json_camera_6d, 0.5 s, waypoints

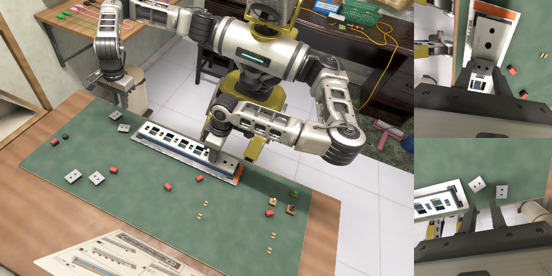R -295 -117 830, -11 61 78, -91 -38 18, 27. L 26 49 802, -10 62 78, -41 69 -60, 39. Base. Camera 728, 11 -62 -78
{"right": {"position": [-0.295, -0.117, 0.830], "rotation": [-0.407, 0.691, -0.598, -0.907, -0.382, 0.177], "gripper": 0.027}, "left": {"position": [0.026, 0.049, 0.802], "rotation": [0.906, 0.382, -0.182, -0.410, 0.687, -0.600], "gripper": 0.039}, "base": [0.000, 0.000, 0.000]}

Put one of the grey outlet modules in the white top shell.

{"right": {"position": [-0.295, -0.117, 0.830], "rotation": [-0.407, 0.691, -0.598, -0.907, -0.382, 0.177], "gripper": 0.027}, "left": {"position": [0.025, 0.053, 0.807], "rotation": [0.906, 0.382, -0.182, -0.410, 0.686, -0.601], "gripper": 0.029}, "base": [0.000, 0.000, 0.000]}
